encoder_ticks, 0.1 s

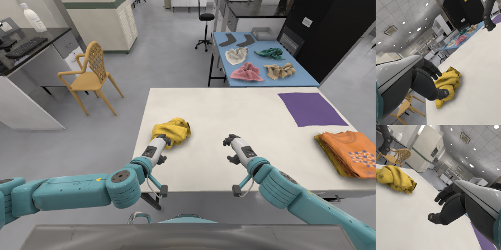R joints -3 46 -40 139 -18 -56 60, 369 -157 962, 40 16 -90, 90 15 42, 37, tips 15 21 124, 21 73 126, 4 73 125. L joints 35 44 -83 135 -23 -75 82, 369 85 962, 39 -17 -90, -89 18 -42, 40, tips 15 -20 124, 21 -74 125, 4 -74 125. Torso joints 397. Base. Head 0 52. Camera 115 -1 1447, 62 0 -79, 0 -100 0
2018,2571,1596,3626,1843,1407,2733,37,15,21,124,21,73,126,4,73,125,2446,2548,1106,3588,1783,1195,2984,40,15,-20,124,21,-74,125,4,-74,125,397,0,0,2048,2048,2639

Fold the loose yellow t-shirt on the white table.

2093,2507,1575,3592,1889,1335,2686,21,16,36,121,21,63,124,4,69,124,2492,2618,1110,3587,1866,1302,2950,46,15,-16,124,21,-78,125,4,-78,125,398,0,0,2048,2047,2639
